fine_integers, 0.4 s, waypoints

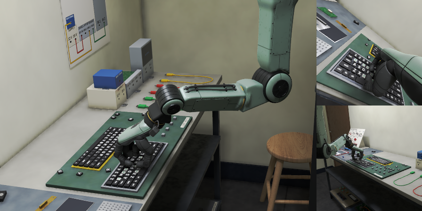R 445 270 28, 0 0 -100, 100 3 0, 6, tips 22 38 129, 24 72 131, 8 54 78, -13 50 69. Camera -204 1417 782, 40 -83 -39, -91 -41 -7
44537,27014,2834,21871,22542,22,625,2235,3758,12884,2395,7211,13060,815,5376,7772,-1342,4985,6877

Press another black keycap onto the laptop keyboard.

43751,26708,1515,21873,22543,24,574,2236,3814,12890,2328,7396,13059,815,5222,8842,-1340,4817,7871
